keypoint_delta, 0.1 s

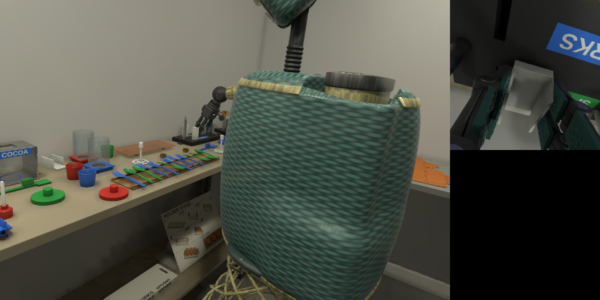R -101 346 1669, -39 88 26, -54 0 -84, 39. Base. Camera 404, 3 26 96, 99 -10 0

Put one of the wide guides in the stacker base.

R500505500494501492505501508 B500500500
